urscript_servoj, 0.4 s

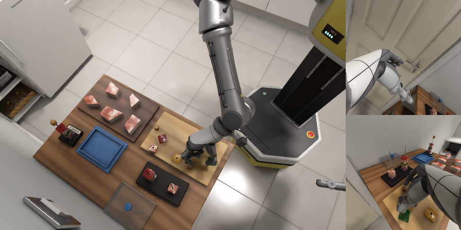R joints 102 31 -110 89 -127 57 -29, 718 -11 60, 33 40 -86, 77 -64 0, 22, tips 15 24 123, 17 77 123, 7 47 80, -11 44 71. L joints 18 17 -4 144 -3 -91 98, 582 282 240, 78 -51 -37, -55 -84 2, 104, tips 9 10 133, 25 -112 135, 7 -113 135, -11 -113 131. Torso joints 706. Camera 862 91 834, -22 -35 -91, -79 61 -5
servoj([1.7825, 0.5437, -1.9225, 1.5453, -2.2189, 0.9920, -0.5114]) # right
rq_move(201) # right
set_thumb([0.015, 0.024, 0.123]) # right
set_index([0.017, 0.077, 0.123]) # right
set_middle([0.007, 0.047, 0.080]) # right
set_ring([-0.011, 0.044, 0.071]) # right
servoj([0.3124, 0.3039, -0.0708, 2.5209, -0.0549, -1.5853, 1.7145]) # left
rq_move(0) # left
set_thumb([0.009, 0.010, 0.133]) # left
set_index([0.025, -0.112, 0.135]) # left
set_middle([0.007, -0.113, 0.135]) # left
set_ring([-0.011, -0.113, 0.131]) # left
set_torso([0.706])

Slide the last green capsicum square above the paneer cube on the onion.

servoj([1.7675, 0.4981, -1.9334, 1.6554, -2.2898, 1.0881, -0.3537]) # right
set_thumb([0.015, 0.025, 0.123]) # right
set_middle([0.006, 0.047, 0.080]) # right
servoj([0.3140, 0.3043, -0.0706, 2.5203, -0.0544, -1.5866, 1.7147]) # left
